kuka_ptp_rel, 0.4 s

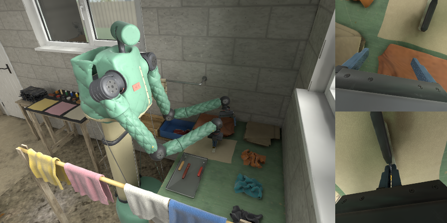R joints 24 -8 -51 79 14 -99 -38, 622 251 849, -1 -1 -100, 100 0 -1, 4. L joints 7 12 21 99 33 -99 -101, 684 470 913, 26 -33 -91, -97 -9 -25, 110. Torso joints 945. Base. Camera 837 -1029 1974, -37 77 -53, 92 40 -6

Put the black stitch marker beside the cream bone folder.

R: PTP_REL {A1 0.50, A2 0.22, A3 -0.71, A4 -0.41, A5 0.76, A6 0.46, A7 0.57}
R: GRIP(2.6)
L: PTP_REL {A1 -0.03, A2 -0.02, A3 -0.01, A4 0.06, A5 -0.02, A6 0.00, A7 0.02}
